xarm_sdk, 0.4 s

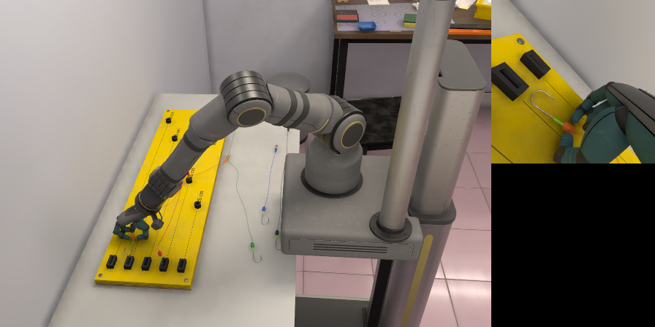R 550 112 19, 0 1 -100, 100 -1 0, 9, tips 14 24 90, 15 54 92, 5 37 58. Base. Camera 147 923 935, 10 -77 -63, -99 -10 -4
arm.set_servo_cartesian([550.3, 112.4, 19.2, 179.9, -0.3, 89.7])
arm.set_gripper_position(98)
arm.move_thumb(14.1, 23.9, 90.5)
arm.move_index(14.9, 54.4, 92.1)
arm.move_middle(5.3, 37.2, 57.9)
base.move(0.0, 0.0, 0.0)

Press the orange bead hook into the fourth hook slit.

arm.set_servo_cartesian([548.8, 111.3, 30.7, 179.9, -4.2, 89.7])
arm.set_gripper_position(94)
arm.move_thumb(14.1, 24.3, 90.4)
arm.move_index(14.8, 54.6, 92.2)
arm.move_middle(5.3, 36.8, 61.7)
base.move(0.2, -0.1, 0.0)
